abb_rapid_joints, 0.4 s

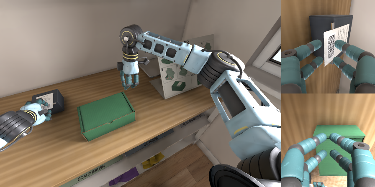R joints 93 32 -82 77 -84 95 40, 546 -129 149, -1 13 -99, -99 -11 0, 4, tips 18 -10 131, 19 10 131, -19 11 131, -19 -10 131. L joints 49 61 -59 115 -156 64 64, 599 270 84, 80 8 -59, 59 5 81, 22, tips 19 19 130, 19 -19 130, -19 -18 130, -19 18 130. Torso joints 673. Base. Camera 130 -29 516, 66 -26 -71, -36 -93 0
T_ROB_R: MoveAbsJ [92.6,31.5,-81.6,77.5,-84.2,94.8,40.3], vmax, fine, tool0;
T_ROB_R: g_MoveTo 4.4;
T_ROB_R: Set_thumb [18.5,-10.3,130.9];
T_ROB_R: Set_index [18.6,10.4,131.0];
T_ROB_R: Set_middle [-18.6,10.6,131.3];
T_ROB_R: Set_ring [-18.6,-9.9,130.8];
T_ROB_L: MoveAbsJ [49.2,60.6,-58.9,115.0,-156.4,63.7,64.4], vmax, fine, tool0;
T_ROB_L: g_MoveTo 21.9;
T_ROB_L: Set_thumb [18.7,18.9,130.0];
T_ROB_L: Set_index [18.6,-19.2,129.8];
T_ROB_L: Set_middle [-18.6,-17.7,130.0];
T_ROB_L: Set_ring [-18.6,17.6,129.9];
Set_torso [673.2];
Set_base [0.0,0.0,0.0];

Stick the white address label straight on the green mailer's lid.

T_ROB_R: g_MoveTo 4.2;
T_ROB_R: Set_thumb [18.5,-10.3,130.2];
T_ROB_R: Set_index [18.6,10.2,131.0];
T_ROB_R: Set_middle [-18.6,10.6,131.7];
T_ROB_R: Set_ring [-18.6,-9.7,130.4];
T_ROB_L: MoveAbsJ [49.4,59.1,-59.0,112.4,-156.6,62.7,63.6], vmax, fine, tool0;
T_ROB_L: g_MoveTo 25.3;
T_ROB_L: Set_thumb [18.7,20.4,131.1];
T_ROB_L: Set_index [18.6,-21.1,130.7];
T_ROB_L: Set_middle [-18.6,-20.8,130.8];
T_ROB_L: Set_ring [-18.6,20.7,130.8];
Set_base [-0.1,-0.1,0.0];
